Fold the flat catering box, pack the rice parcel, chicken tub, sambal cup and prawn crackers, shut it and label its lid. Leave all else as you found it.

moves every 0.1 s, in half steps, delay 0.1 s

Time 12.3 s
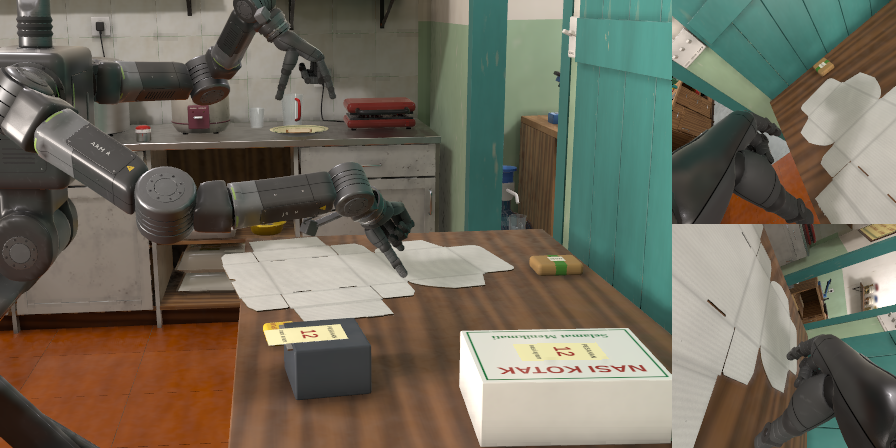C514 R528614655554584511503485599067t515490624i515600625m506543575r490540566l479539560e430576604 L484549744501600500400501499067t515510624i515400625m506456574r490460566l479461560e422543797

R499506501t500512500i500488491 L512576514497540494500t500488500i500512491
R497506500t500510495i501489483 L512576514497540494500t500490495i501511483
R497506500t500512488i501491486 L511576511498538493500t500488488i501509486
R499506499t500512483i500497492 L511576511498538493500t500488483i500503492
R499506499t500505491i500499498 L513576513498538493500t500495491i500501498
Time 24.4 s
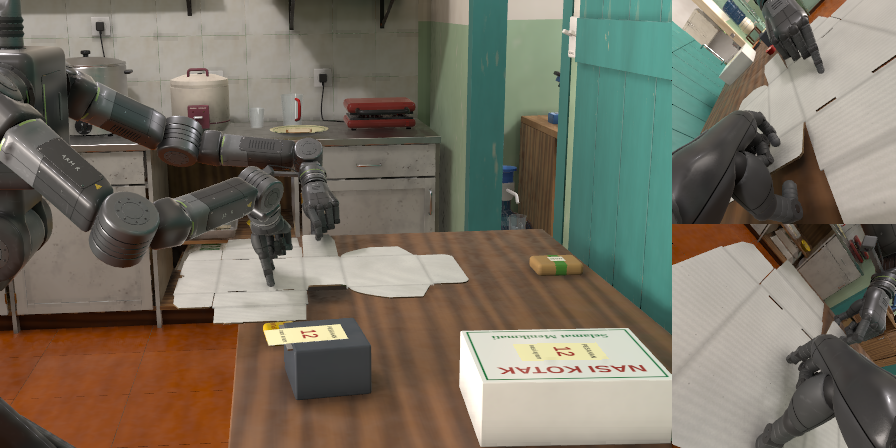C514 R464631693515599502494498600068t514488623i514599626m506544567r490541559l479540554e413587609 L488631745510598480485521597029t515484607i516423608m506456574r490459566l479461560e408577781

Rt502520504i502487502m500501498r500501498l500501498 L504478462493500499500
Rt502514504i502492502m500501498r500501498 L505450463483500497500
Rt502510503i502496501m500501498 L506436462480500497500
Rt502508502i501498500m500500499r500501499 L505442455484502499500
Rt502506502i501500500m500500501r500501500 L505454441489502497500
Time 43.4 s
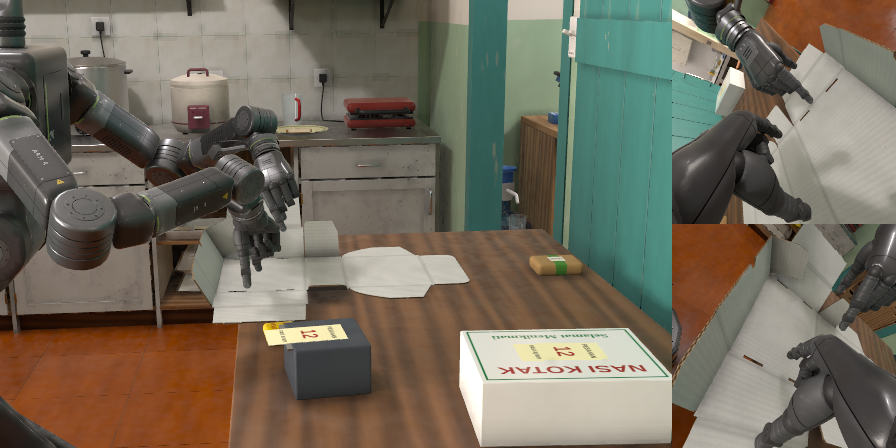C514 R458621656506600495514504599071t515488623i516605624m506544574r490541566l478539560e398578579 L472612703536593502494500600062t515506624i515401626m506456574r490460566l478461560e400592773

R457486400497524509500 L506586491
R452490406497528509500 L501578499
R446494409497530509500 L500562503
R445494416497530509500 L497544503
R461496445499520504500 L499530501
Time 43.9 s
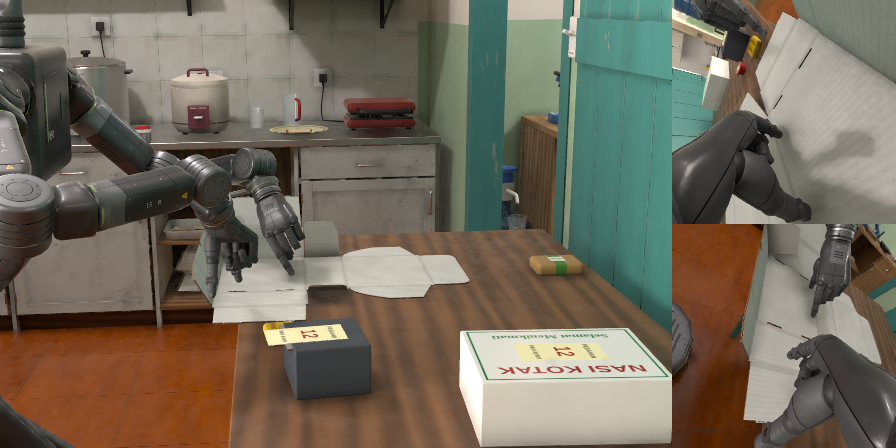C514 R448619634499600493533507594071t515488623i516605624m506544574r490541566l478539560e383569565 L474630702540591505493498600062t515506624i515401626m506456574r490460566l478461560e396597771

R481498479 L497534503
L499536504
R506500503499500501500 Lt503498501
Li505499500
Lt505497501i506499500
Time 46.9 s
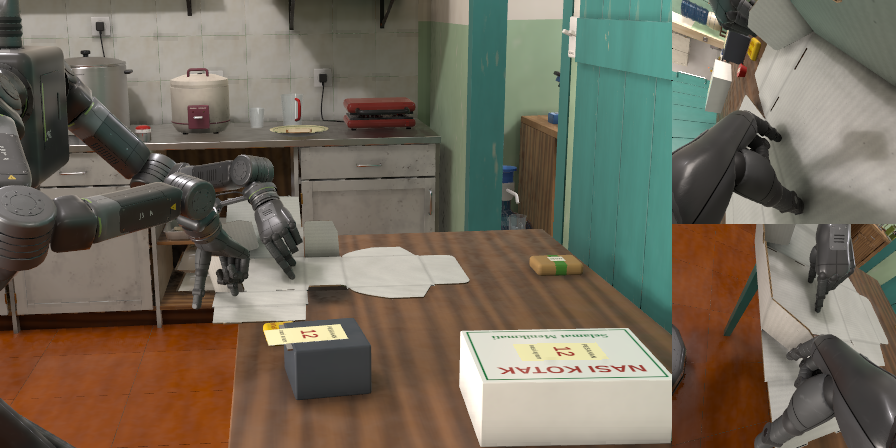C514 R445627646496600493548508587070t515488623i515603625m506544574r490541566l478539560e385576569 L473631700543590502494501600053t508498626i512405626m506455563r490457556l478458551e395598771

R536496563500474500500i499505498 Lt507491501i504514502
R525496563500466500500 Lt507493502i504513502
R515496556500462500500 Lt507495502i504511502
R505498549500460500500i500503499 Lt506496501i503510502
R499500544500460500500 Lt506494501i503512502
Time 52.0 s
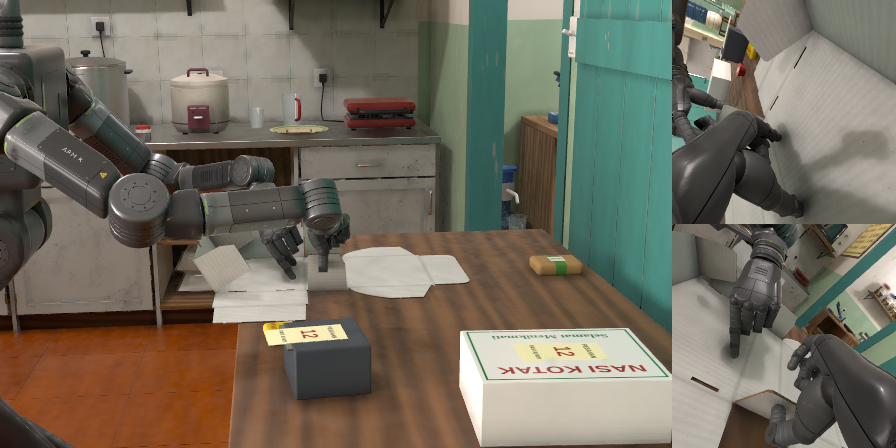C514 R492618675509593535502465594029t516516607i516578608m506544574r490541566l479539560e419580612 L474631700543590503493500600056t508501625i512404626m506455564r490458557l478459552e395598771

R498528571 Lt507476501i504525501m500500499l501499500
R501546562496500501500 Lt507477502i504523502r499499499l501499499
R501562548482502502500 Lt507480501i504522501m500500498
R502562535475502500500 Lt508488501i504519501r500499498
R503540517480502500500 Lt508494501i504513501m500499499l500500499
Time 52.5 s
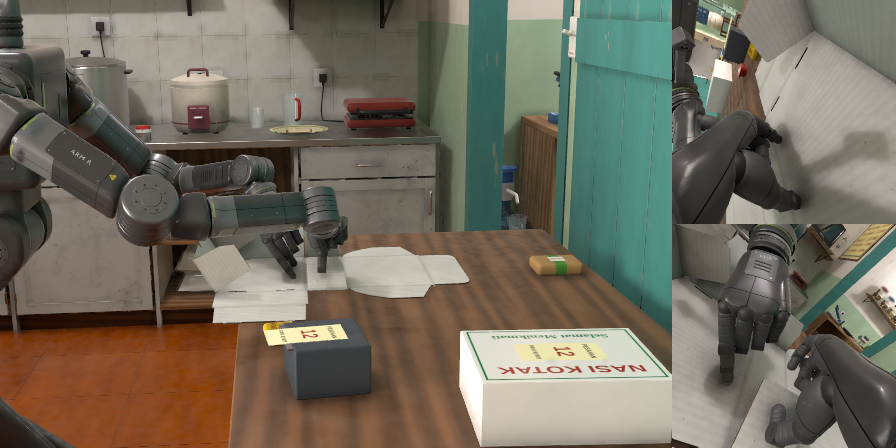C514 R491627692508594533503467594029t516517607i516578608m506544574r490541566l479539560e420582625 L474631700543590502493501600046t507492626i511408627m506456564r490457557l479458552e395598771

Lt508499501i504508501
R503504500 Lt508504501i504504501
Lt508506500i504501501
Lt508508500i504499501m500501501r500501501l500500501
Lt508510499i504498500m500501503r500501502l501501502
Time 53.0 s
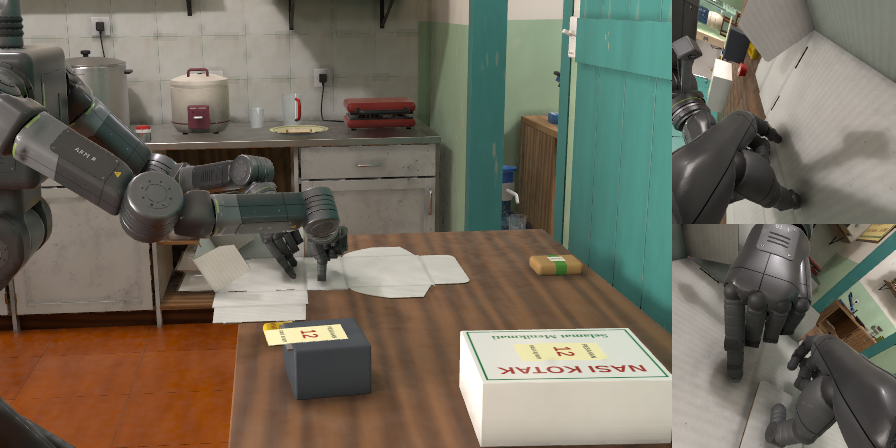C514 R491630693508596527503473596029t516517607i516578608m506544574r490541566l479539560e421582626 L474631701543590502493501600046t507492626i511407626m506455563r490457556l478458551e395598771

R501492493501498501500e504492487 Lt508511499i504497499m500501504r500501504l501501503
R497458472500492506500 Lt508507500i504500500m500501504l501501503
R492422448499488507500 Lt508500501i504505501m500500502
R486404437497486509500 Lt508494501i504509501m500500499r499500499l500500499
R475416431499490510500 Lt508492501i504510501m500500497r499499497
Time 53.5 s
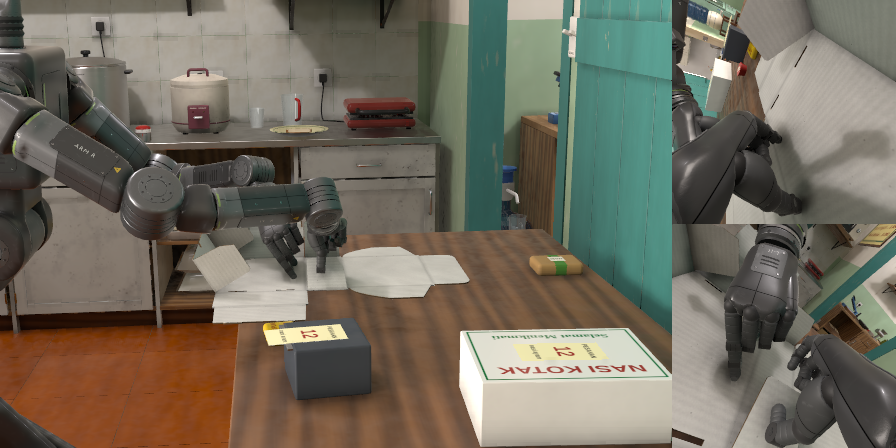C514 R490623688505596527500473596029t516517607i516578608m506544574r490541566l479539560e422579621 L474631701543590502493501600050t507497625i511407627m506456567r490458560l479460554e395598771

R458444423502496507500 Lt508490502i504511501m500500497l500499498
R438474415503502506500 Lt508491502i504510501m500499498r500499498l500499498
R426492409503504503500 Lt508492502i504509501m500499498r500499498
R424496409504506501500e422518391 Lt508490502i504510501
R425500411506508500500e416510397 Lt508486502i504514501
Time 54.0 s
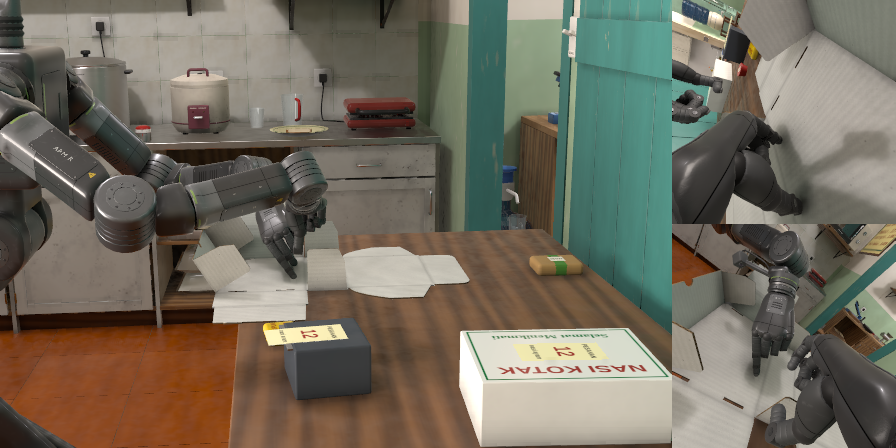C514 R478610668500596528498472596029t516517607i516578608m506544574r490541566l479539560e413579599 L474631700543590502493501600051t507498625i511409627m506455564r490457557l478459552e395598771

R425500411507508501500e411502402 Lt508484501i504516501
R424502412506506503500 Lt508482501i504518501
R427504412506506503500 Lt508482501i504518501
R428512413507508501500 Lt508487501i504515500
R438528418508510500500 Lt508491501i504511500
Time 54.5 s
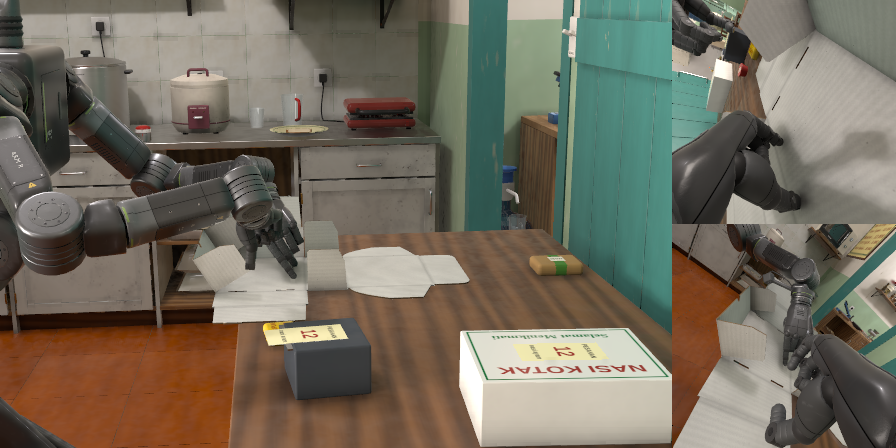C514 R459610646502595532505468595029t516517607i516578608m506544574r490541566l479539560e391580576 L474631700543590502493501600043t507492626i512412628m506455563r490457556l478459551e395598771

R455560431513510501500 Lt508493501i504510500
R477588447517510500500 Lt508497501i504510501
R494604466517510500500 Lt508503501i504505501
R501598487511508500500e482540521 Lt508506500i504501501
R502574516506504500500 Lt508509500i503498500
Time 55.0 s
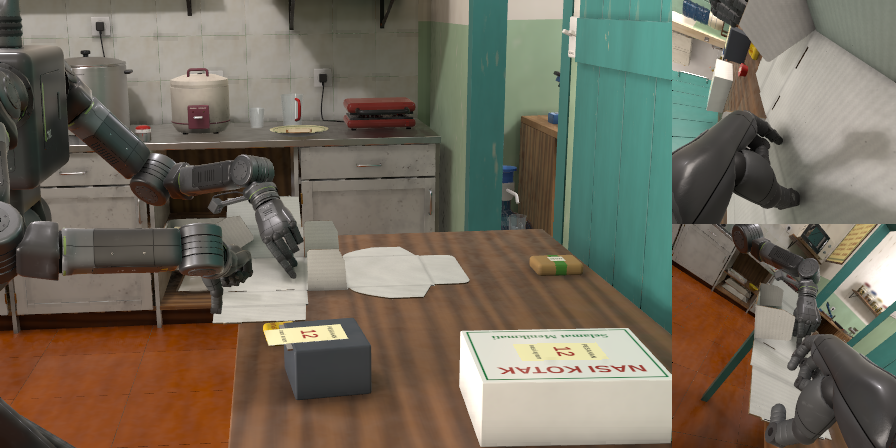C514 R448625630506590543512457589029t516517607i516578608m506544574r490541566l479539560e373582569 L474631700543590502493501600042t507489626i512410627m506455563r490457556l478459551e395598771

R502542535 Lt508511500i503496500m500500502r500501501l501500501
R503496542 Lt508512500i503496500m500500503r500501502l501501502
R505458538499496501500 Lt508511499i504495499m500501504r500502503l501501503
R506430531499494501500 Lm500501504r500501504l500501503
R509418528500492500500 Lt508503500i504500500r500501502
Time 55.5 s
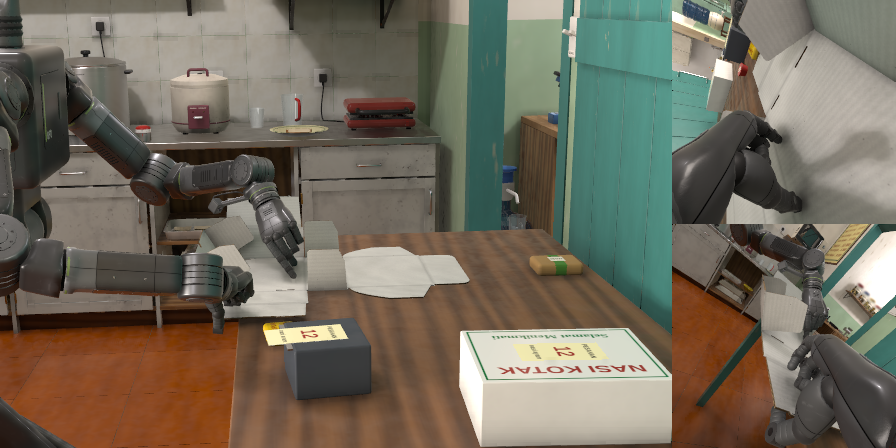C514 R448632637507589545513454588029t516517607i516578608m506544574r490541566l479539560e374586572 L474631701543590502493501600049t507496626i511407626m506456566r490458558l479459553e395598771

R509414531500494500500 Lt508503501i504499501m500500501
R506418540500494500500 Lt508504501i504498501
R502422549500492500500e528480497 Lt508505500i504497500r500500501
R502430558500492500500 Lm500500501l501500501
R501436565500492500500 Lt507501500i503500500l501500500
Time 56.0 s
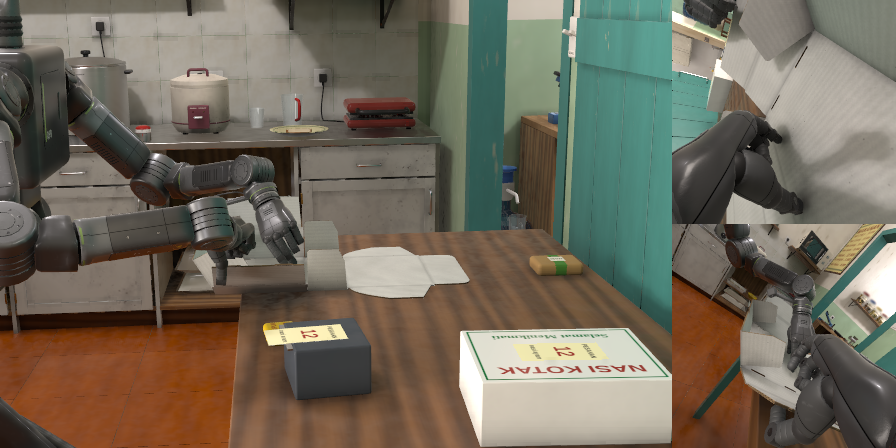C514 R449612645504589545508455589029t516516607i516578608m506544574r490541566l479539560e379581570 L474631701543590502493501600051t508498626i511408626m506456568r490459560l478460555e395598771

R500444575500492500500 Lt507502500i503499500m500500499r500500499
R498452579501492501500 Lt507503500i503498500m500500499
R498460582501492501500 Lt507504500i503497500
R499470588500494500500 Li504496500m500500501r500500501
R499480591500494500500 Lt508505500m500500502r500500502l500500501
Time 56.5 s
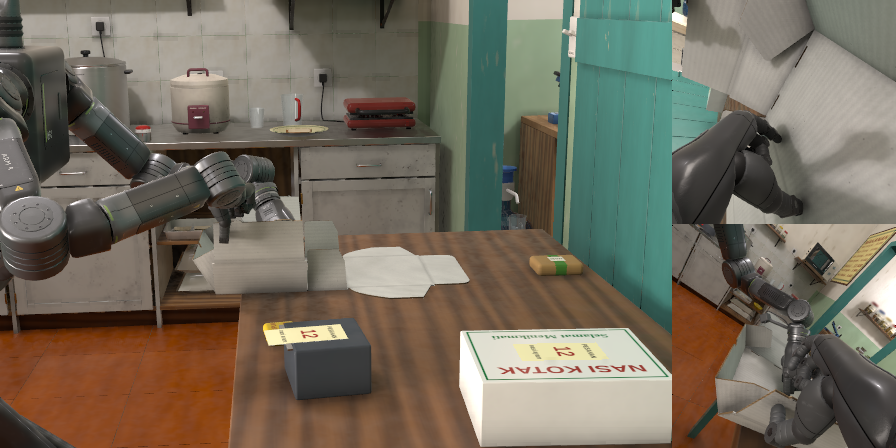C514 R448598663501589546502454589029t516516607i516578608m506544574r490541566l479539560e389581576 L474631701543590502493501600052t508498625i511407626m506456568r490459560l479460555e395598771

R497490592 Lm500500503l500500502
R498496576499496501500e537508539 Li504496500r500500502
R498492528 Lt508506500m500500502
R501486479497500500500 Li504495500r500501502l501501501
R502482452494500500500 Lm500500501
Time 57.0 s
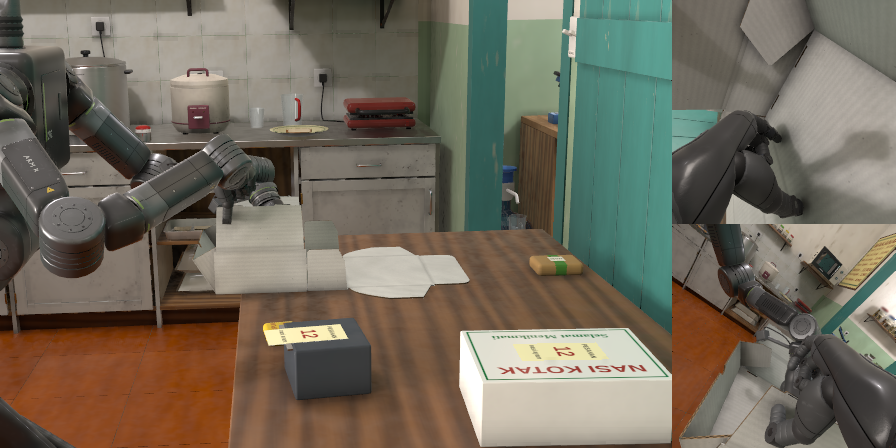C514 R446595681499589545498455589029t516516607i516578608m506544574r490541566l479539560e399583585 L474631701543590502493501600052t508499625i511406626m506456571r490459563l478460557e395598771

R502480446494500500500 Lt507504500m500500501
R502476446494500500500 Ll500500501
R503472445493500502500
R503468445493500502500
R505472452493500502500
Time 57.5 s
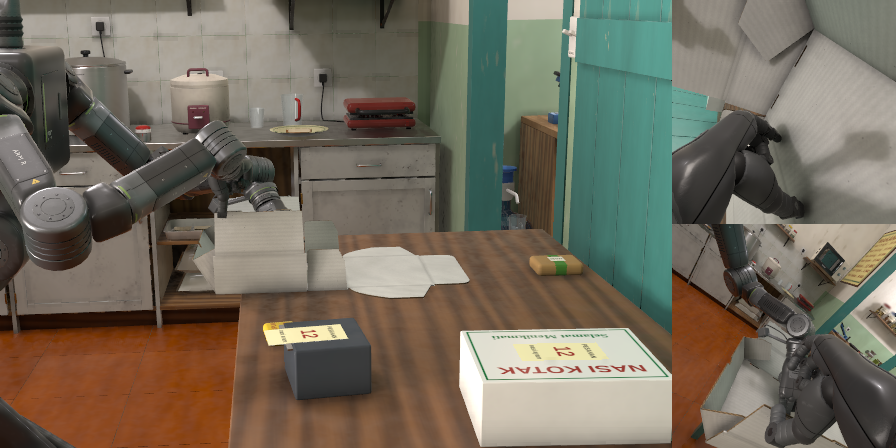C514 R446590668500591540498460591029t516516607i516578608m506544574r490541566l479539560e395578577 L474631701543590502493501600055t508501625i511405626m506456572r490460564l479461558e395598771

R507484470 Lm500500501
hold
hold
hold
hold
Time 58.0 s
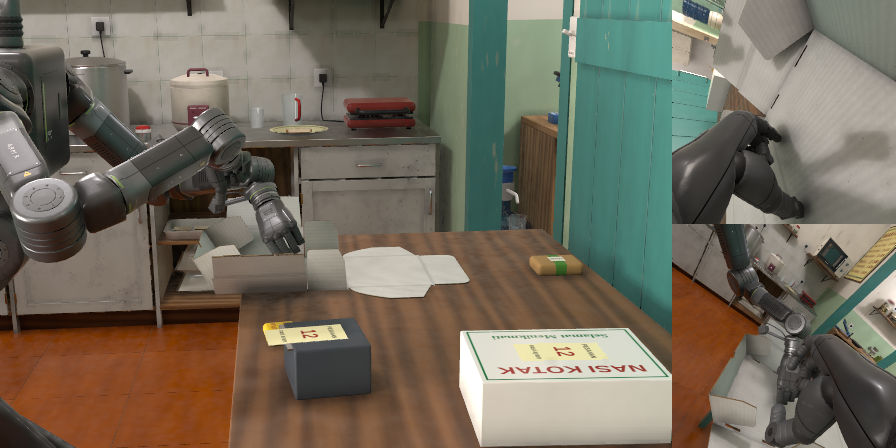C514 R446586661499593538499462593029t516517607i516578608m506544574r490541566l479539560e394574574 L474631701543590502493501600055t508501625i511405626m506456573r490460564l479461558e395598771

R541514509493500496500t500501500i500499500
R578526520487498490500t500505500i500495500
R602534527483498486500
R602534527483500486500t501505500i500495500
R601534525483500486500i501496500e562488560
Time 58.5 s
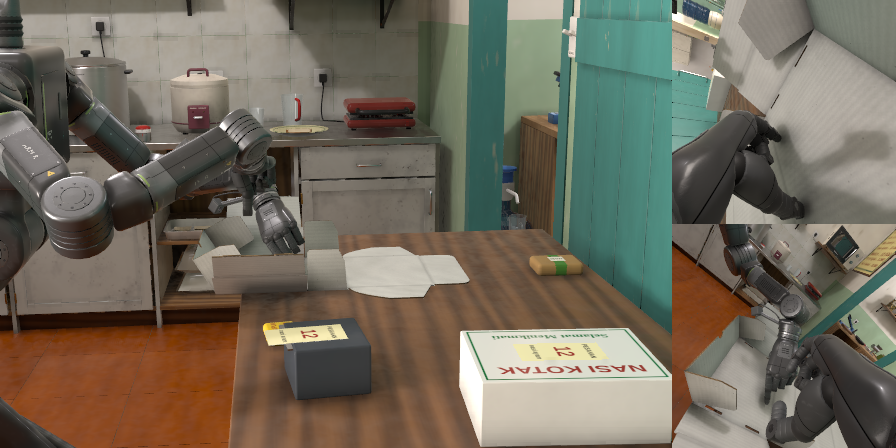C514 R460591664505595530496470595023t516521607i516573608m506544574r490541566l479539560e403575582 L474631701543590502493501600056t508502624i511405626m506456573r490460564l479461558e395598771

R599536527481500488500
R599538524480500486500i500498500
R598544525480500486500t500501500
R591552521479502490500t500500499i500498499m500500499l500500499
R582564521476504493500t500505498i501494498m500500497r500500498l500500498
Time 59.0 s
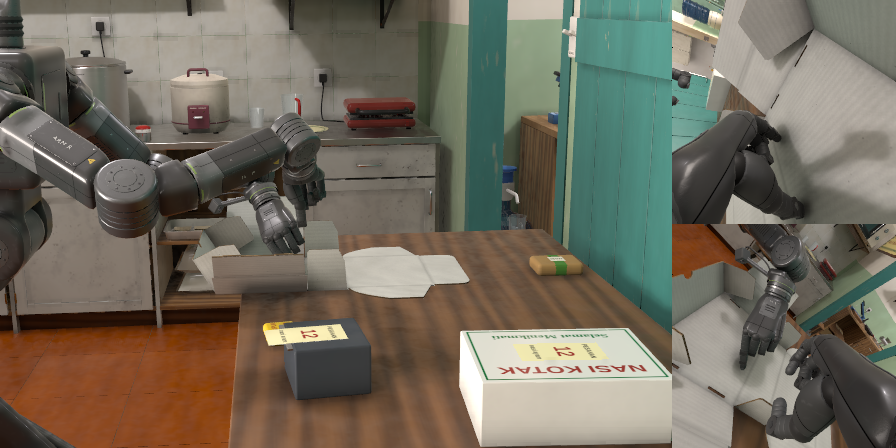C514 R484600670515598515493486599018t517523607i517570608m506544574r490541566l479539560e417572598 L474631701543590502493501600056t508502624i511405626m506456573r490460564l479461558e395598771

R567570515479504496500t500501500i500501500m500499500r500499500l501500500
R550574509484502496500i500502501m500500501
R533574504491502497500r500500501l500500501
R520570503
R511546500
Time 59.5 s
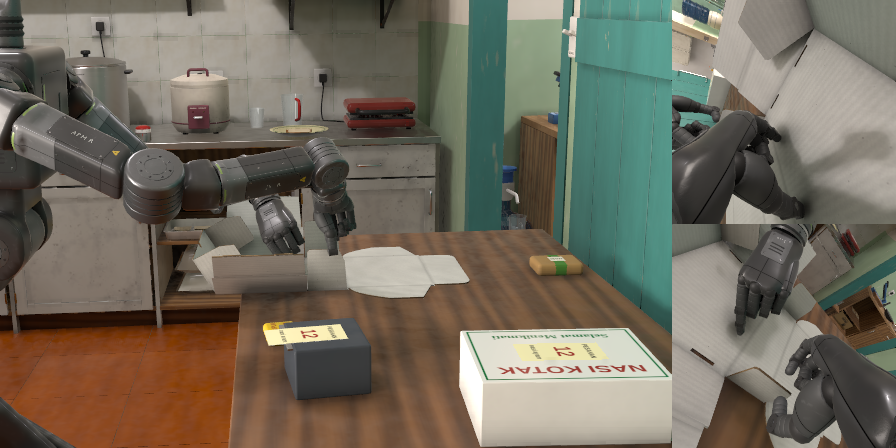C514 R497617672517598501495500600017t517525607i517569608m506544574r490540566l479539560e425570614 L474631701543590502493501600056t508502624i511405626m506456573r490460564l479461558e395598771

R504518499500500500500
hold
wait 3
Rt501503500i500497500
Rt500505500i500495500
Ri500495500
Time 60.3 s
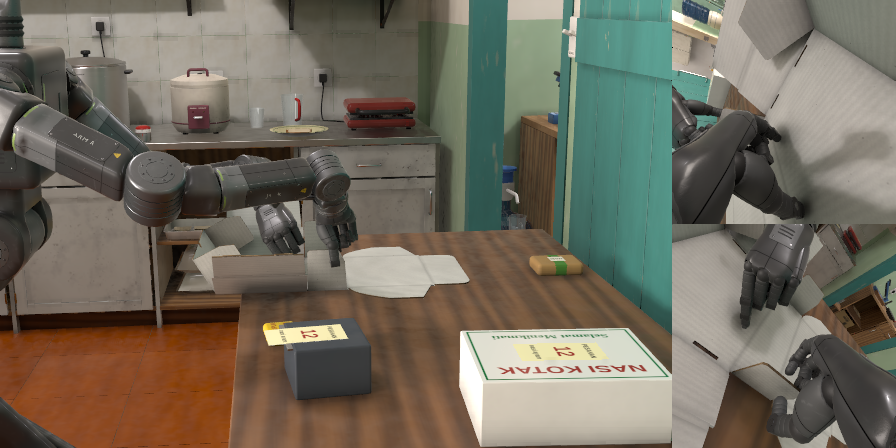C514 R497621672518598501495500600015t517526607i517568608m506544574r490540566l478539560e424572617 L474631701543590502493501600056t508502624i511405626m506456573r490460564l479461558e395598771

Rt500503500i500495500
Ri501495500
Rt501501500i501495500
Rt501502500i501495500
Rt500503500i500495500
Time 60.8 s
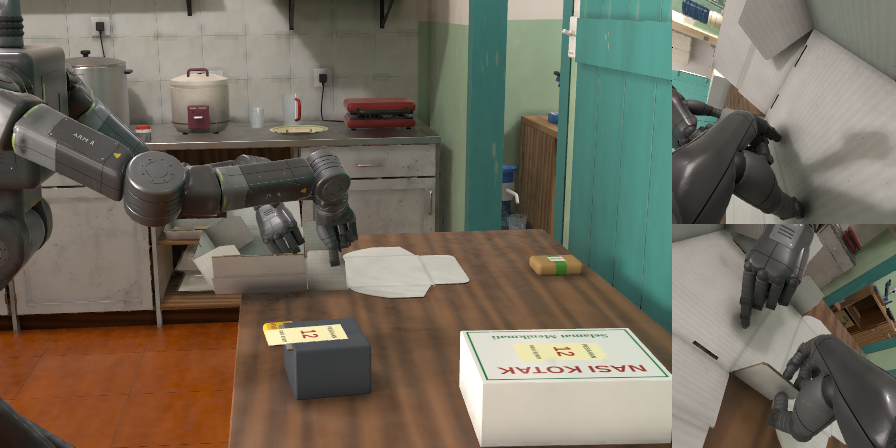C514 R497621672517598501495500600006t518530607i518560608m506544574r490540566l478539560e424572617 L474631701543590502493501600056t508502624i511405626m506456573r490460564l479461558e395598771

Rt499504500i500495500
Rt500504500i501495500
Rt500504500i501495500
Rt500499499i500499499
Rt500502498i500498498m500500499r500500499l501500499
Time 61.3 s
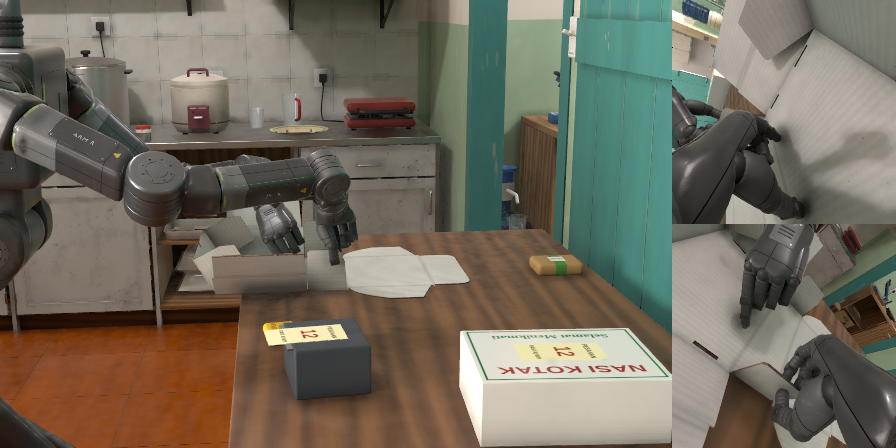C514 R497621672518598501495500600000t517534607i519553608m506544574r490540566l478539560e424572617 L474631701543590502493501600056t508502624i511405626m506456573r490460564l479461558e395598771

Rt501505496i501496496m500500497r500500497l501500497
Rt501508496i501493496
Rt501507496m500500497r500500497l501500497
Rt501509496i501494498m500500497r500500497l500500497
Rm500500497
Rm500500497r500500497l500500498
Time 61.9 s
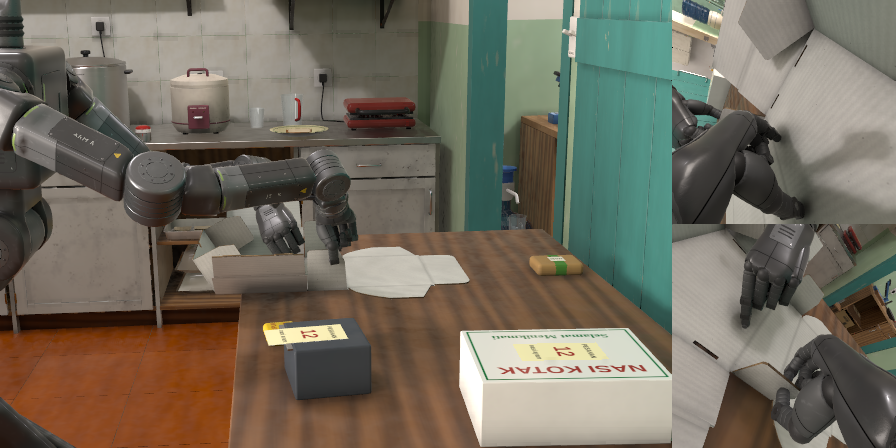C514 R497621672517598501495500600000t518535606i520550605m506545571r491540562l479539556e424572617 L474631701543590502493501600056t508502624i511405626m506456573r490460564l479461558e395598771

R503502500i501494497m500500497r500500497l500501498
Rt501510495m500500497l500501498
Rm500500497r499501498l500501498
R494496500500500497500
R476486502500500494500m500500497r500501498l500501498
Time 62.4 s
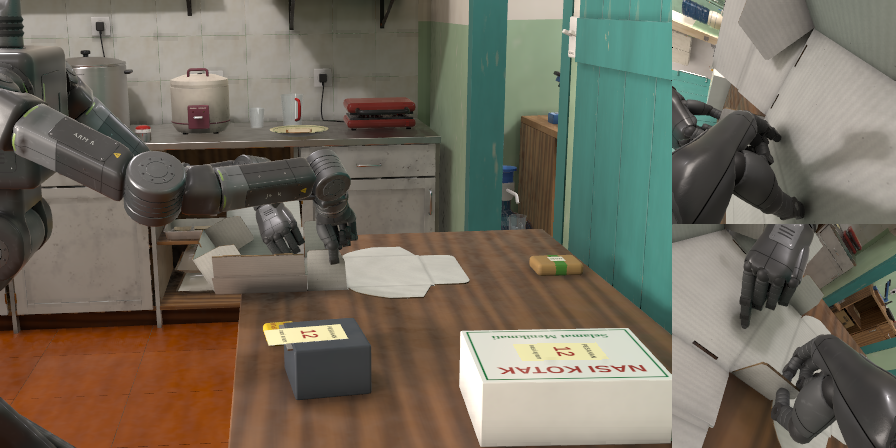C514 R498621672518598501495500600000t518535606i520550606m506546567r490540558l479541552e424572616 L474631701543590502493501600056t508502624i511405626m506456573r490460564l479461558e395598771

R460482503500500492500e475514442
R449482504501500490500
R446488504503500489500m500499498r499502499
R443494504503500486500
R443502504501500484500t504511494
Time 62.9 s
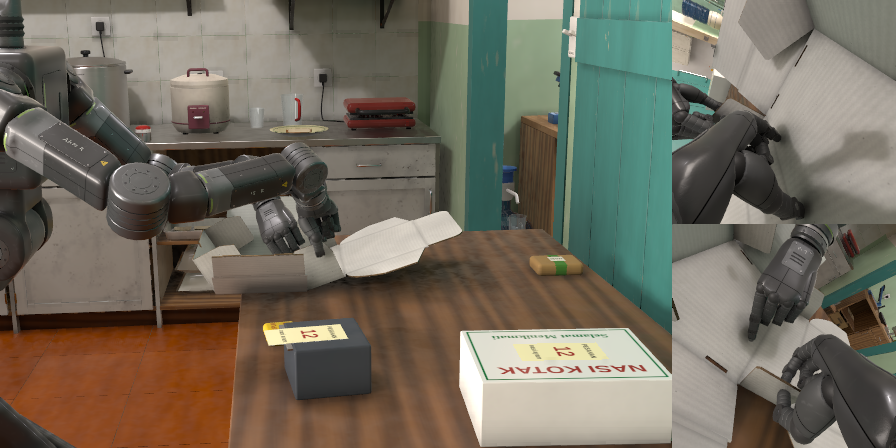C514 R489617673526597501495500600000t515535607i520549606m506547565r490541556l478541551e419575605 L474631701543590502493501600056t508502624i511404626m506456573r490460564l479461558e395598771

R441510504501500482500
R442520502501500482500
R445528499501500482500i500497498
R449536501503500483500t505512493
R453544499503500483500m500498500
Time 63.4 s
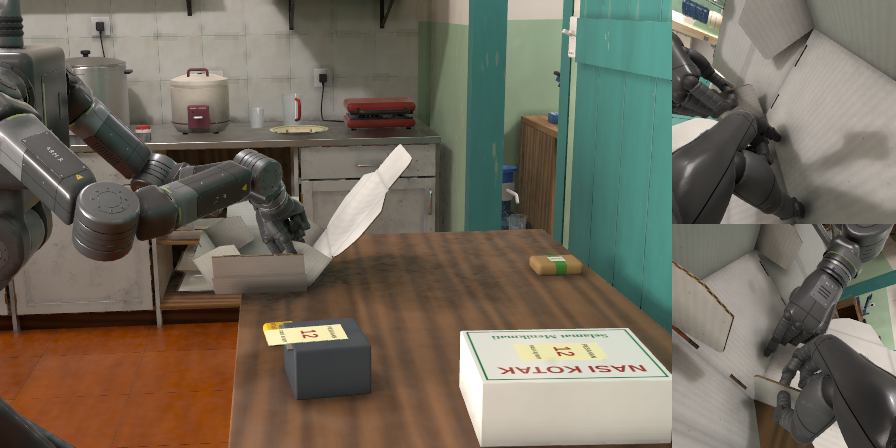C514 R477618673542591501495501600000t515534608i520548606m506548563r490543556l478541551e408580593 L474631701543590502493501600056t508502624i511404626m506456573r490460564l479461558e395598771

R462546499501500487500
R473542499i500498499
R486534500i500499499
R492530500503500503500t506514491
R496526499i500499500
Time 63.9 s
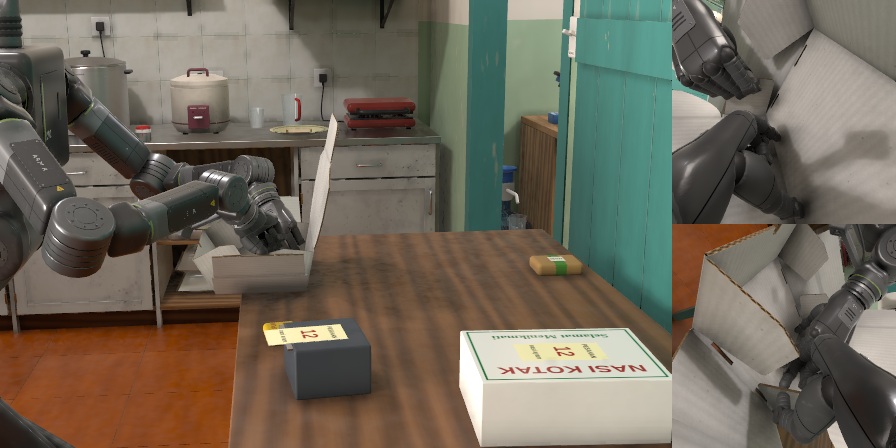C514 R468623673551586502495501600000t514533609i520547605m507547562r490543556l478541551e400584587 L474631701543590502493501600057t508502624i511404626m506456573r490460564l479461558e395598771

hold
hold
R506516500i500501500
hold
Rt506514490 L496526504t507503500i504498500
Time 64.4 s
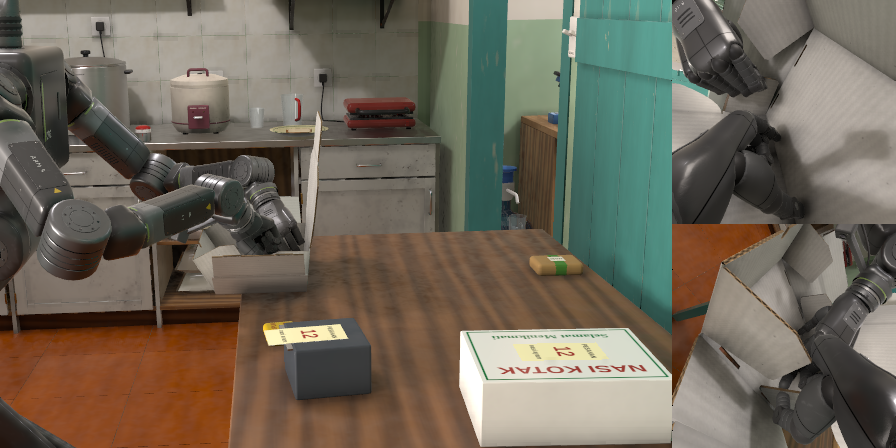C514 R467625673552585502495501600000t515533609i520547605m507547562r490543556l478541551e399585587 L474631701543590502493501600057t508502624i511404625m506456573r490460564l479461558e395598771

Rt504513492i501497497 L487486504t507505500i504496500r500500501
L475442506506498506500t507508499i504493499m500500501l500500501
Ri501497498 L456406513503494500500t504508499i503494499r500500502
Rm500498501 L438398526500490494500t501506499i501495499r500500501
Rt503512493 L421404532500488494500e470500546
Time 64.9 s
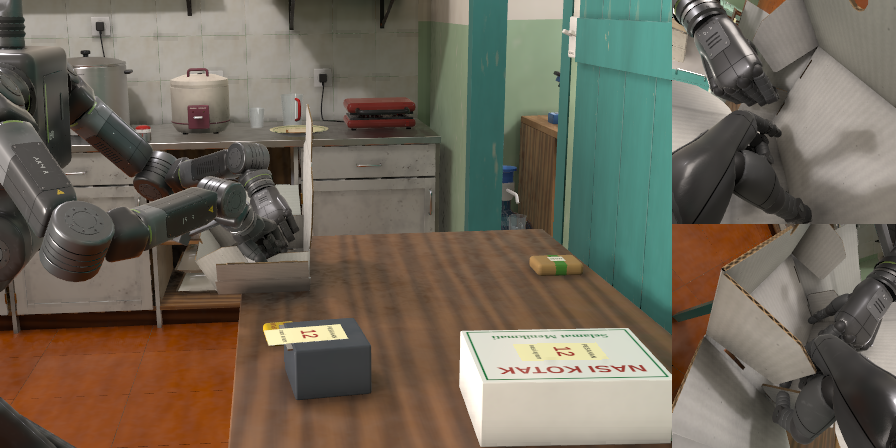C514 R468626672551586502495501600000t515533608i520548604m506547562r490543556l478541551e399585587 L470622703542591505491499600067t515509624i515397625m506456574r490460565l478461559e395596774

L416414532500488494500
L404434518499490499500
L394460503496494504500
L385488486493498510500
L385508475493500513500
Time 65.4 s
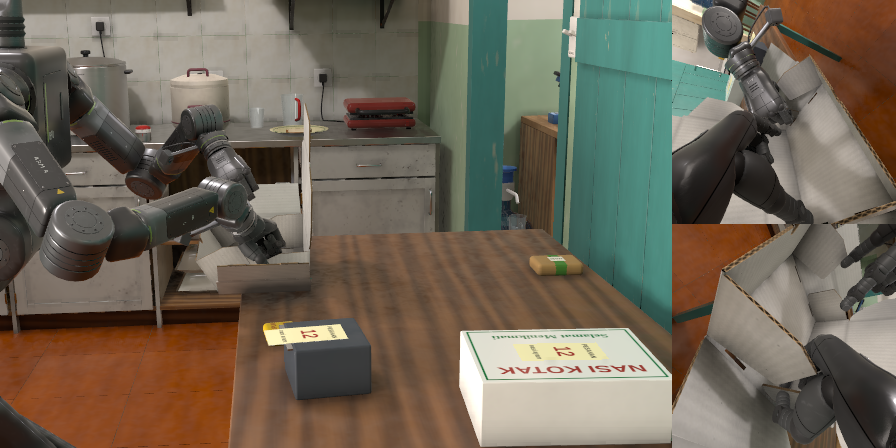C514 R467626673551586502495500600000t515533608i520548605m507547562r490543556l478541551e399585587 L448604708544590507483501598071t515512623i515396624m506456574r490460566l478461559e387597784

L385524466493500513500
L398536465496498507500
L430556466503490494500e436546474
L464572465510480479500
L488580469514476472500
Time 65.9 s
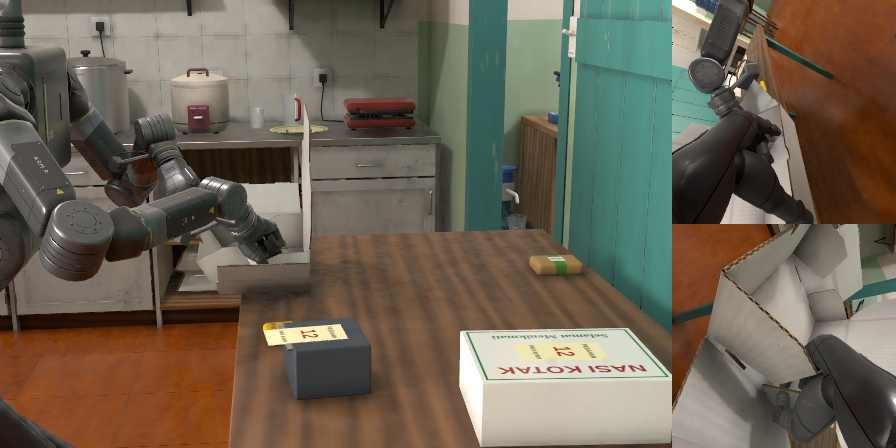C514 R467626673551586502495500600000t515533608i520548605m507547562r490543556l478541551e399585587 L423611701539592505480503598071t515512623i515396624m506456574r490460566l478461559e374605783

R500504500500500500500 L502570475515476470500
R500504500498502487500 L521536484511484477500
R499504501495506473500 L537500491505490486500
R497502500492508465500 L547478501
R499500501492510462500 L547478504
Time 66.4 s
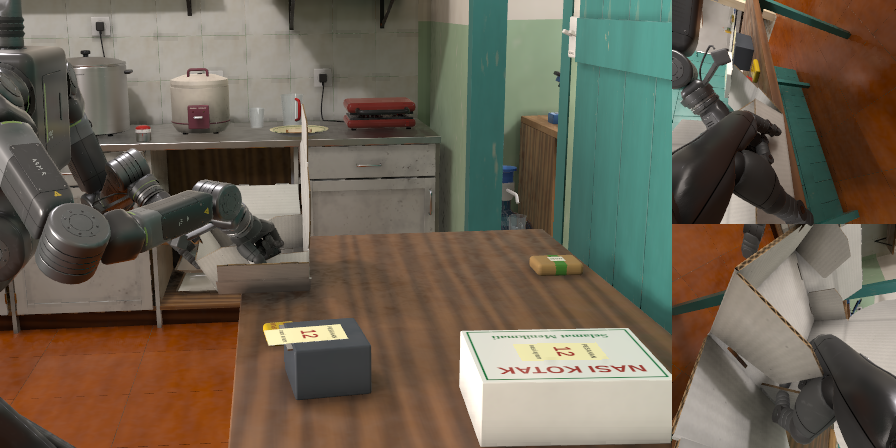C514 R468626672557582500497502600000t516533608i520548605m506546562r490543556l478541551e397587587 L425622695554581521465500594071t515512623i515396624m506456574r490460566l478461559e365612774

R499500501494510460500 L531484505
R499500501495510459500 L514492503i499497499
R499500501492508459500t501511494i501495497 L501498501i498496498
R499500501492508462500 Li498496498
R497500500494506475500 Li498496498
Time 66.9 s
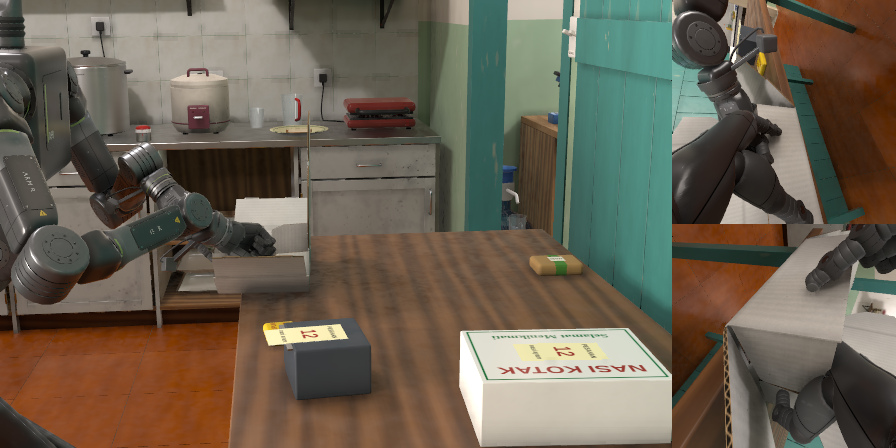C514 R468625672580559491506507600000t516534607i520549605m507545563r490543556l478541551e387596588 L432620696554581521464500593071t515512623i516396624m506456574r490460566l478461559e370611772

R499506499
Li498494498
Li499493497
hold
Rt501509495i501494496 L493500510497502503500i499494498
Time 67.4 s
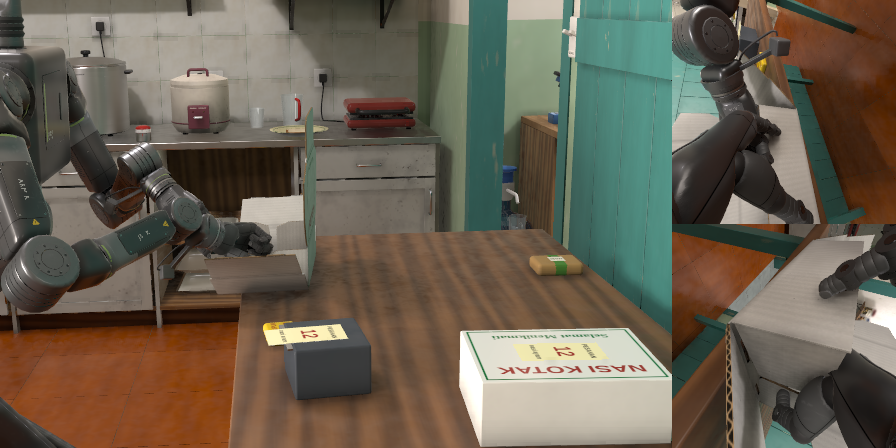C514 R468624672585550488509508599000t516534607i520549605m507545563r490543556l478541551e383599590 L431619696555581521464500593071t515512623i515396624m506456574r490460566l478461559e370611773

L472498529490508510500
L460496550483516520500i499499500
L461490566481520526500i500503502
L473484574478522529500i501504502
L479480574476522530500
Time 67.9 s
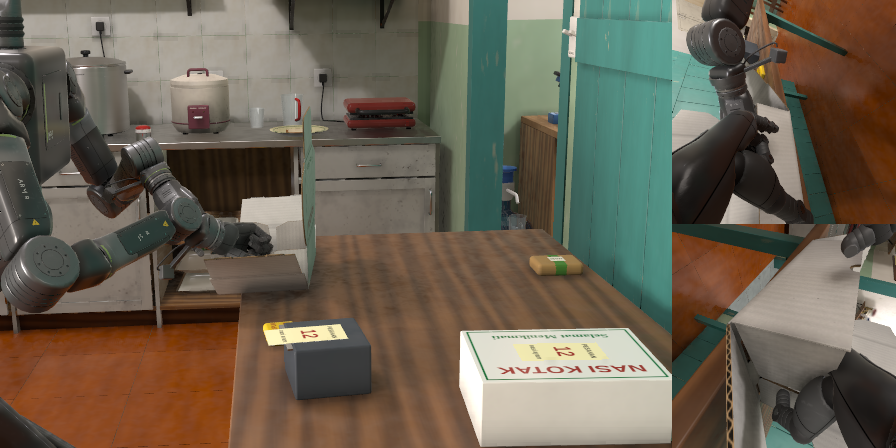C514 R468624672585550488509508599000t516534607i520549605m507545563r490543556l478541551e383599590 L424619705545589506474506596073t515512623i514392623m506456574r490460566l478461559e364602792

L483478581478522529500
L487474594478520526500
Rt500508496i501493495 L496470608481514520500i500501500e452386598
L506466614486506512500e446388579
L516466616490502504500
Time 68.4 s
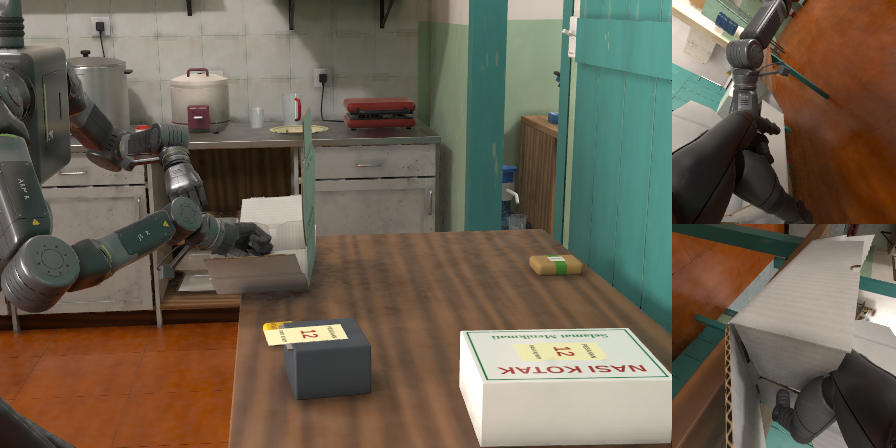C514 R468624672585550488509508599000t516534607i520549605m507545563r490543556l478541551e383599590 L420613727526595484487519597072t515512623i515395624m506456574r490460566l478461559e355577817

L522466616494498497500
L523466614496496496500
L523466614497494494500
L521470593497496494500
L513484549
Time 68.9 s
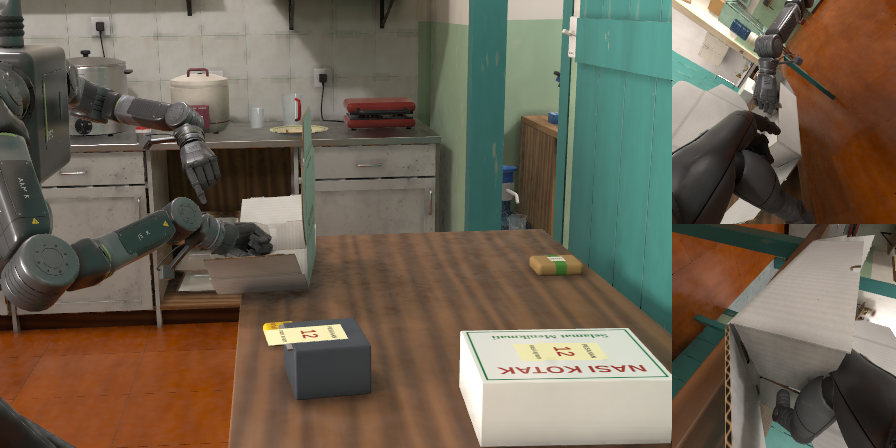C514 R468624672586550488509508599000t516534607i520549605m507545563r490543556l478541551e383599590 L424605753528594481485524596072t515512623i515395623m506456574r490460566l478461559e346555826

L504494513
Rt500508497i502492494
hold
hold
hold
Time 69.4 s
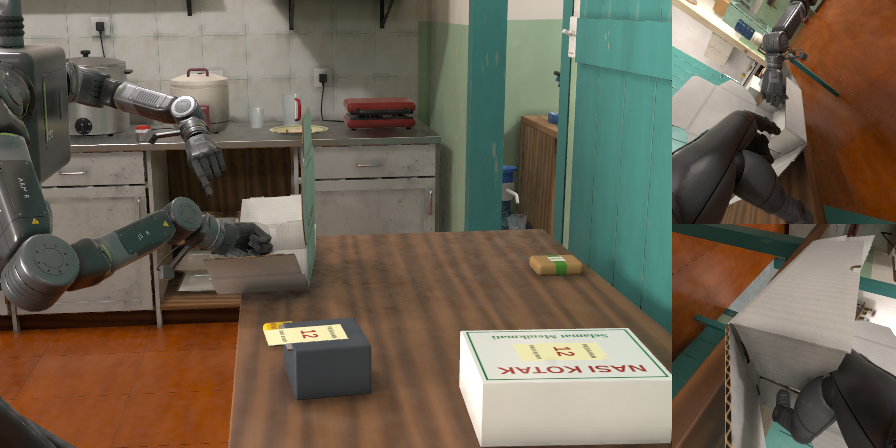C514 R468624672586550488509508599000t516534607i520549605m507545563r490543556l478541551e383599590 L426603760530593480485525596072t515512623i515395623m506456574r490460566l478461559e344548827

hold
L499498499
hold
L500498497
hold
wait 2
